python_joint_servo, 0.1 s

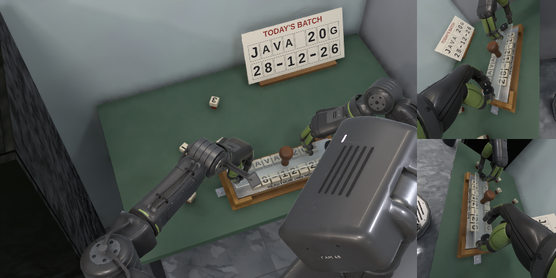R joints -26 37 36 125 70 -84 -34, 297 -379 67, -1 -2 -100, 82 57 -2, 52, tips 15 10 125, 24 77 126, 6 77 126, -10 40 66, -21 39 60. L joints 74 0 -95 81 72 -46 4, 407 -191 64, 1 0 -100, -18 98 0, 19, tips 19 -31 123, 22 -65 125, 4 -64 124, -10 -43 56, -22 -42 51. Torso joints 433. Base. Camera -29 304 1130, 43 -40 -81, -73 -68 -5
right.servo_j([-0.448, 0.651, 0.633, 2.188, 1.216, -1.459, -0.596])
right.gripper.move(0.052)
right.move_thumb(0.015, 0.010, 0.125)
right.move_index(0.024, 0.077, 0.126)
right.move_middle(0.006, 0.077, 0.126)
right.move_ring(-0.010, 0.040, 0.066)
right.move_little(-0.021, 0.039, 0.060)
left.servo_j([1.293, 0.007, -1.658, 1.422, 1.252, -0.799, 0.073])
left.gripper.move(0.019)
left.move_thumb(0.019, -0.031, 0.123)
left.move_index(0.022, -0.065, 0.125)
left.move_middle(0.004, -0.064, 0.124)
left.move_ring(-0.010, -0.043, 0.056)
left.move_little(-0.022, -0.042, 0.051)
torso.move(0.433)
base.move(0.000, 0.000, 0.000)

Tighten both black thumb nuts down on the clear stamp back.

right.servo_j([-0.463, 0.699, 0.664, 2.105, 1.359, -1.500, -0.800])
right.gripper.move(0.041)
right.move_thumb(0.016, 0.022, 0.124)
right.move_index(0.023, 0.071, 0.125)
right.move_middle(0.006, 0.071, 0.124)
right.move_ring(-0.010, 0.040, 0.065)
right.move_little(-0.021, 0.039, 0.059)
left.servo_j([1.283, -0.017, -1.621, 1.317, 1.517, -0.839, -0.376])
left.gripper.move(0.003)
left.move_thumb(0.016, -0.063, 0.108)
left.move_index(0.021, -0.048, 0.119)
left.move_middle(0.005, -0.048, 0.117)
left.move_little(-0.022, -0.042, 0.050)
